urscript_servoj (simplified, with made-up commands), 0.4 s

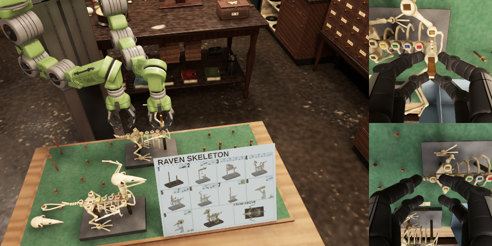R joints -23 -8 84 41 114 152 78, 497 -35 222, 4 -2 -100, 49 87 0, 24, tips 19 -20 147, 18 20 146, -18 20 146, -18 -20 146. L joints -12 18 55 42 122 146 14, 596 86 210, 4 -3 -100, 50 87 0, 18, tips 18 18 146, 18 -16 146, -18 -7 146, -18 7 146. Torso joints 840. Base. Camera 1314 -307 979, -59 42 -69, 61 79 -4
right: servoj([-0.3946, -0.1483, 1.4614, 0.7137, 1.9953, 2.6513, 1.3565])
right: rq_move(205)
right: set_thumb([0.019, -0.020, 0.147])
right: set_index([0.018, 0.020, 0.146])
right: set_middle([-0.018, 0.020, 0.146])
right: set_ring([-0.018, -0.020, 0.146])
left: servoj([-0.2052, 0.3057, 0.9564, 0.7345, 2.1372, 2.5492, 0.2419])
left: rq_move(218)
left: set_thumb([0.018, 0.018, 0.146])
left: set_index([0.018, -0.016, 0.146])
left: set_middle([-0.018, -0.007, 0.146])
left: set_ring([-0.018, 0.007, 0.146])
set_torso([0.840])
set_base([0.000, 0.000, 0.0000])

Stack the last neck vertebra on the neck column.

right: set_ring([-0.018, -0.019, 0.147])
left: rq_move(197)
left: set_thumb([0.018, 0.023, 0.147])
left: set_index([0.018, -0.021, 0.146])
left: set_middle([-0.018, -0.020, 0.147])
left: set_ring([-0.018, 0.020, 0.147])
set_base([0.000, 0.000, -0.0002])
